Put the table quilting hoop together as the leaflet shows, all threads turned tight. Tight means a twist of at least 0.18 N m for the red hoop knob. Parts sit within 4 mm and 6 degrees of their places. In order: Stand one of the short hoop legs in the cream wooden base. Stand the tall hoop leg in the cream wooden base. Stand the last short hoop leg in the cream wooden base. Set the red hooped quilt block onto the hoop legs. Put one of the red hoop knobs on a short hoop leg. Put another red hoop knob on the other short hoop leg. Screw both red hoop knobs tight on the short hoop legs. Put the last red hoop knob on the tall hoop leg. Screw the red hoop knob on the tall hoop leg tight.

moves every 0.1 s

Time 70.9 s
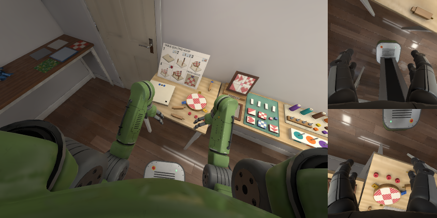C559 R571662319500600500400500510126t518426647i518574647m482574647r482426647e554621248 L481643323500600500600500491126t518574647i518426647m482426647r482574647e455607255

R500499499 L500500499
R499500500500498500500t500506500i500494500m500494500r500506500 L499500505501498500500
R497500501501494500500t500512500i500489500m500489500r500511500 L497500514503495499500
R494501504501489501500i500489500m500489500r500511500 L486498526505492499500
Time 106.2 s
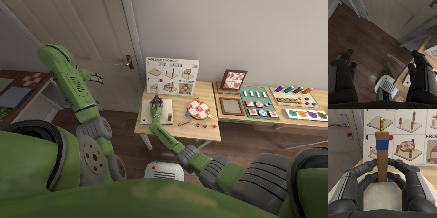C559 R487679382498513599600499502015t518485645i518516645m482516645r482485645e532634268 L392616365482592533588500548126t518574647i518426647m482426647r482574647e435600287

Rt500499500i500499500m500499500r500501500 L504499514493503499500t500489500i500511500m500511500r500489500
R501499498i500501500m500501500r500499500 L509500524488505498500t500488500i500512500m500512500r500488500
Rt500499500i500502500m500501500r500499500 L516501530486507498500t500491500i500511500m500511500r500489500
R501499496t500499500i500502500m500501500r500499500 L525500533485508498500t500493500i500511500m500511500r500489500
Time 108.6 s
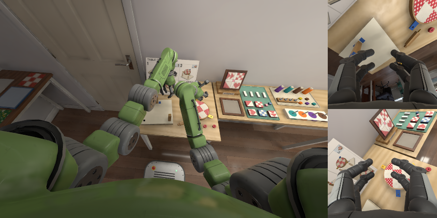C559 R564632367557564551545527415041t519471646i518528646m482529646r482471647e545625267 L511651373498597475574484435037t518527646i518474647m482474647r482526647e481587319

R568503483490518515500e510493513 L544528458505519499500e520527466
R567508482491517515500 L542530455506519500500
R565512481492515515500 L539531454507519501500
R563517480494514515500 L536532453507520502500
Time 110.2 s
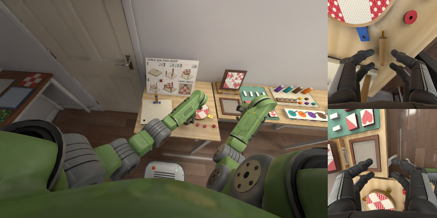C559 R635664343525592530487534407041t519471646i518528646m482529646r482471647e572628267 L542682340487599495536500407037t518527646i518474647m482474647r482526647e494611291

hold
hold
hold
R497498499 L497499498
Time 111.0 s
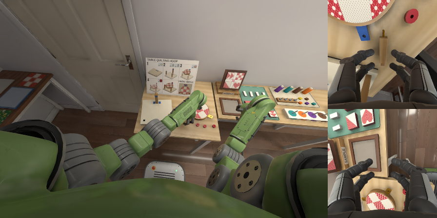C559 R634664343525592530488534407041t519471646i518528646m482529646r482471647e572628267 L541682340487599495536500407037t518527646i518474647m482474647r482526647e494611290

hold
L499503498
L499508497500499500500
L498513498
L498515499
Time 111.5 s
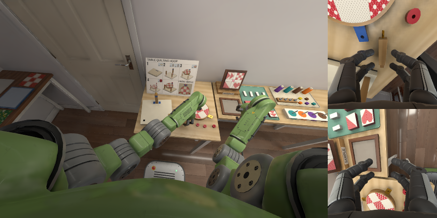C559 R634664343525592530488534407041t519471646i518528646m482529646r482471647e572628267 L541685340487599495537500407037t518527646i518474647m482474647r482526647e494612290

L498515498
L499513498
L499509499501500499500
L499506499
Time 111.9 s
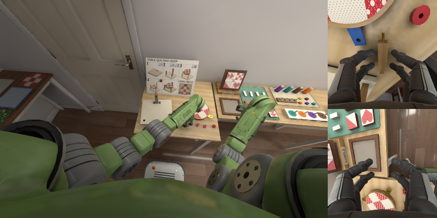C559 R634664343525592530488534407041t519471646i518528646m482529646r482471647e572628267 L541691340487599495537500407037t518527646i518474647m482474647r482526647e494613290

hold
L499501499
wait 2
L499499499t500498500i500503500m500503500r500497500
Lt500492500i500508500m500509500r500491500
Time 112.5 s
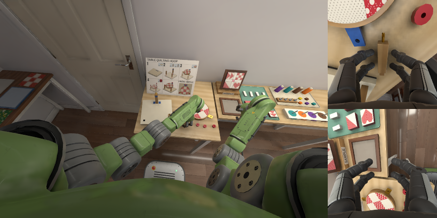C559 R635664343525592530488534407041t519471646i518528646m482529646r482471647e572628267 L541692340487599495537500407037t518527646i518474647m482474647r482526647e494614290

Lt500494500i500505500m500505500r500495500
Lt500490497i500516495m500516495r500484495
Lt500477490i500534483m500534483r500466483
L499498499t500465480i500547468m500547468r500453468
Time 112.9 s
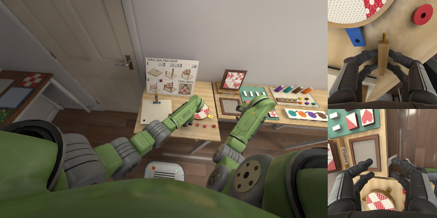C559 R634664343525592530488534407041t519471646i518528646m482529646r482471647e572628267 L541692339487599495537500407017t518518645i518485644m482484645r482517645e494614290

L499497499t500465478i500546466m500547465r500452464
L499494499t500466479
L499488499i500545467m500546466r500453465
L498480500
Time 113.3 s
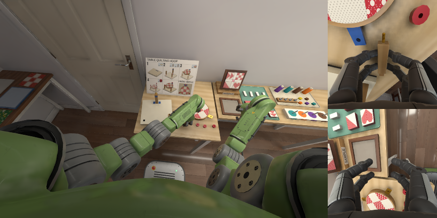C559 R634664343525592530488534407041t519471646i518528646m482529646r482471647e572628267 L541690339487599495537500407015t518516644i518485644m482485644r482515645e493614290

L497467502
L495455503501498500500
L491446506511492500500
L485444508521484500500
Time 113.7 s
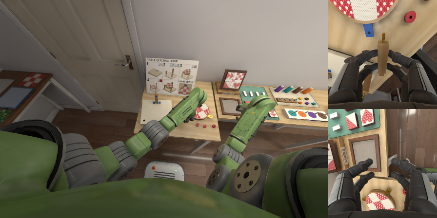C559 R634664343525592530488533407041t519471646i518528646m482529646r482471647e572628267 L539673341488599501541506409015t518516644i518485644m482485644r482515645e490611287

R499498499501500500500 L480448507528478498500
L477456505531476496500
L475463504532475494500
L474468505532475492500
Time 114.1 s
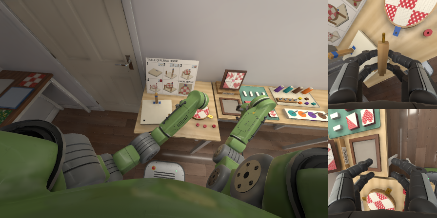C559 R635664343525592531487534407041t519471646i518528646m482529646r482471647e572628267 L531654346488592538568535436015t518516644i518485644m482485644r482515645e481616274

R499500500 L471473504533476489500
L469478503533477488500
L465483501533479486500
L462486499534481485500
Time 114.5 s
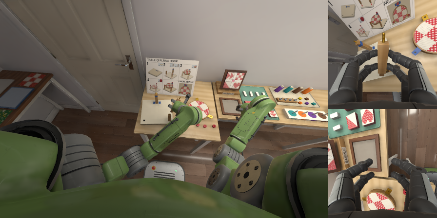C559 R635664343525592530487534407041t519471646i518528646m482529646r482471647e572628267 L519644348484569571589541481015t518516644i518485644m482485644r482515645e468625262

L458492497535484483500
L454497496535487483500
L450506495532492484500
L447513493529497485500
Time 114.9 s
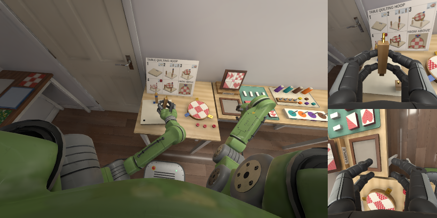C559 R635664344525592531487534407041t519471646i518528646m482529646r482471647e572628267 L501641348481534592597519513015t518516644i518485644m482485644r482515645e448632249

R499499499e499495499 L443523490524503488500e467503476
L442531488518506490500e454495449
L444538486510509493500
L448542485503509496500
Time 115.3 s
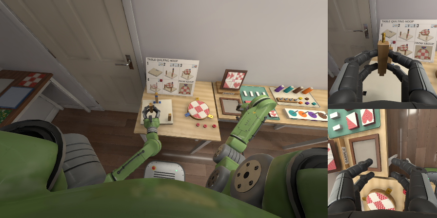C559 R635663343525592530487534407041t519471646i518528646m482529646r482471647e572626267 L478651344491511599600501509014t518516644i518485644m482485644r482515645e430629228

L459540487499506498500
L469537489498503499500
L481529493498501500500
L488521497
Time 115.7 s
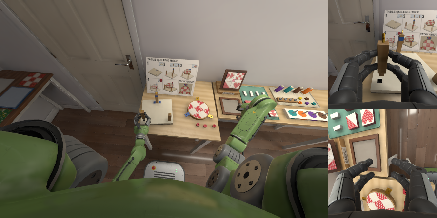C559 R635663344525592531487534407041t519471646i518528646m482529646r482471647e572626268 L465667340497514599600500503014t518516644i518485644m482485644r482515645e435627214

L494512499
L496506499
L498502499
hold
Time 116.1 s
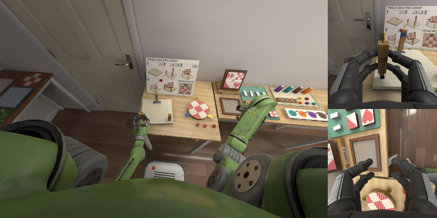C559 R635663344525592530488534407041t519471646i518528646m482529646r482471647e572626267 L463670340497514599600500503014t518516644i518485644m482485644r482515645e437628214

hold
hold
hold
L500499500
hold
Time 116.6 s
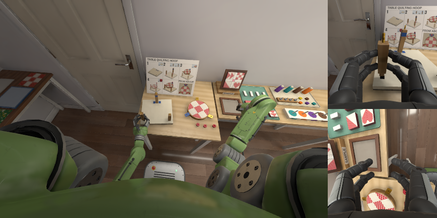C559 R635663344525592530487534407041t519471646i518528646m482529646r482471647e572626267 L463670340497514599600500503014t518516644i518485644m482485644r482515645e437628214

L500500500
hold
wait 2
L500502501501501499500
L500506502501502498500
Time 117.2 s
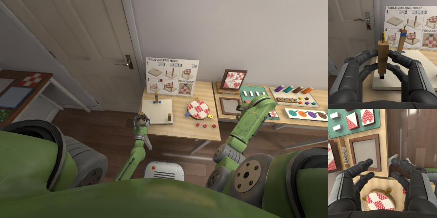C559 R635663344525592530487534407041t519471646i518528646m482529646r482471647e572626267 L464671340497513599600500503014t518516644i518485644m482485644r482515645e438629214

L500509501
L500510500
L500508500500501500500
L499507499
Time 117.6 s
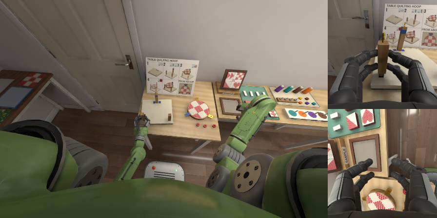C559 R635663344525592530487534407041t519471646i518528646m482529646r482471647e572626267 L464674341499513599600498501014t518516644i518485644m482485644r482515645e440630215

L499508499
L499509499
L499508499
L500506500
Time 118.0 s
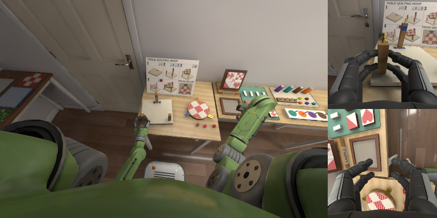C559 R635663344525592530487534407041t519471646i518528646m482529646r482471647e572626267 L464678341500513599600498501014t518516644i518485644m482485644r482515645e441631216

L500505499
hold
hold
Li500545468r500453464
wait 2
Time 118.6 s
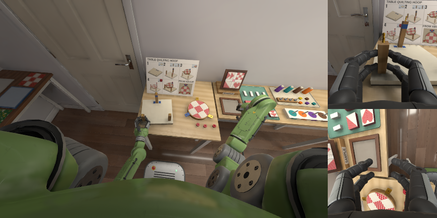C559 R635663344525592530487534407041t519471646i518528646m482529646r482471647e572626267 L464679341500513599600498501014t518516644i518485644m482484644r482515645e441631216

R492501501496492501500t500501500i500499500m500499500r500502499 Lt500482492i500526488m500527487r500472486
R481503504493484503500t500509498i500487497m500487497r500514496 Lt500501500i500501500m500501500r500499500
R464507508490477505500t500502500i500499500m500499500r500502500 L500499499i500499500m500499500r500501500
R449511511488473506500t500508499i500489498m500489498r500511498 L499499498t500501500r500501500
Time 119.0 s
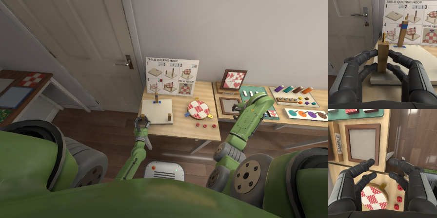C559 R627665345516595526505526403029t519476645i518522645m482522645r482479645e572625270 L464679341500513599600498501019t518518645i518483645m482482646r482517645e440631217

R441513513487471506500t500497501i500504502m500504502r500495502 L499499496t500501499i500499499m500500499r500501499
R439513514487471506500t500498501 L499499494t500502500i500499500m500499500r500502500
R440513513487472506500 L499498489t500506501i500494501m500494501r500507501
R441512513487472506500 L500497484t500507501i500492501m500493501r500508501
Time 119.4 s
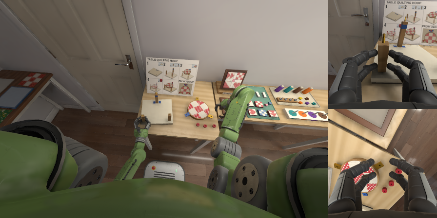C559 R602671350500599510543509410034t519474647i518525647m482525647r482475647e569622276 L464679338500513599600498501023t518521645i518481645m482480645r482520645e439630215

R449510511488474506500 L500494478t500505501i500493501r500506501
R459508509490477505500i500501500 L501492476500500498500t500502501i500496501
R474505506493483504500 L504489480497499491500
R488502502496489503500 L510488486493498482500i500499501
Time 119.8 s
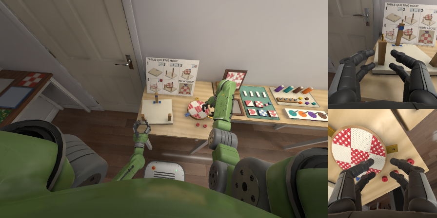C559 R584675354493600494570500428036t519474647i518526647m482526647r482474647e566617285 L465676330500515599600493501035t518526646i518474646m482475646r482525646e428626213

R496500500498495502500 L521488490488497474500
L531489491485496470500
L540492491481495469500t500501500
L544495492478493470500
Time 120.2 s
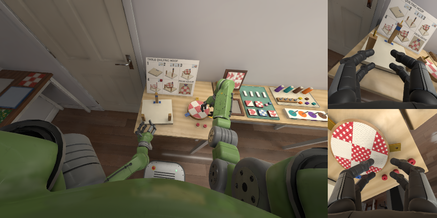C559 R583675354492599491573500432036t519474647i518526647m482526647r482474647e566616286 L476672326504534594589455512036t518526646i518474647m482475646r482525646e416624223

L548496494476491472500
L551497496475490474500
L552498497474488477500
L551499499472485479500r500501500
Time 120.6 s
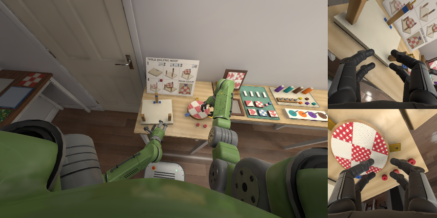C559 R583675354492599492573500431036t519474647i518526647m482526647r482474647e566616286 L497672324509562578563436543036t518526646i518474647m482475646r482525646e426629234

L551499500472483481500
L549500501472481484500
L547501502473478486500
L544501503474476487500
